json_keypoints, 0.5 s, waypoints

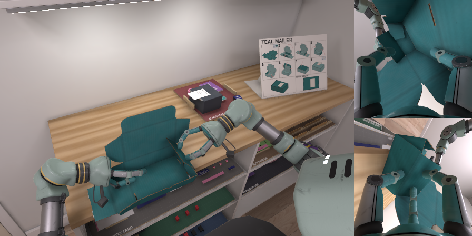R 507 -134 82, 3 89 -46, 1 45 89, 45, tips 0 -30 147, 26 16 147, -26 16 147. L 548 36 58, -6 -94 -34, -4 35 -94, 84, tips 0 49 146, 44 -25 146, -44 -25 146. Base. Camera 67 169 650, 68 -40 -62, -49 -87 3
{"right": {"points": [503.0, -241.1, 137.0, 506.1, -149.1, 53.3, 507.1, -119.5, 111.3], "thumb": [0.0, -30.4, 146.7], "index": [26.1, 16.2, 146.6], "middle": [-26.1, 15.9, 146.6]}, "left": {"points": [555.2, 148.3, 99.0, 545.5, 53.9, 8.9, 549.7, 17.8, 106.5], "thumb": [0.0, 49.4, 146.0], "index": [43.6, -25.3, 146.5], "middle": [-43.7, -25.2, 146.3]}, "base": [0.0, 0.0, 0.000]}

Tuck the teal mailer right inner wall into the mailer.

{"right": {"points": [504.9, -186.3, 172.6, 506.6, -148.4, 54.2, 508.5, -93.8, 89.6], "index": [26.6, 14.5, 146.6], "middle": [-26.3, 15.6, 146.7]}, "left": {"points": [554.6, 147.2, 92.9, 544.2, 54.1, -1.0, 549.5, 15.2, 105.0], "thumb": [0.0, 63.9, 146.2], "index": [43.9, -25.4, 146.5], "middle": [-41.7, -25.2, 147.3]}, "base": [0.1, -0.1, 0.000]}
